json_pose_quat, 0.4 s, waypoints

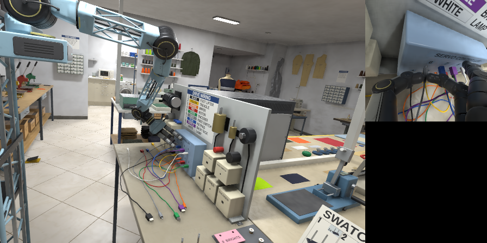R 722 119 131, 67 -41 -62, -17 -90 40, 5, tips 0 -17 159, 30 95 176, 0 11 161, -30 95 176. Base. Camera 230 -982 565, 43 87 -24, 90 -41 11
{"arm": {"position": [0.722, 0.119, 0.131], "rotation": [0.225, 0.899, -0.002, 0.375], "gripper": 0.005, "thumb": [0.000, -0.017, 0.159], "index": [0.030, 0.095, 0.176], "middle": [0.000, 0.011, 0.161], "ring": [-0.030, 0.095, 0.176]}, "base": [0.000, 0.000, 0.000]}

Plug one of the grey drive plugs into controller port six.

{"arm": {"position": [0.724, 0.113, 0.131], "rotation": [0.223, 0.899, 0.002, 0.377], "gripper": 0.000, "thumb": [0.000, 0.003, 0.146], "index": [0.030, 0.094, 0.176], "middle": [0.000, -0.019, 0.139], "ring": [-0.030, 0.094, 0.176]}}
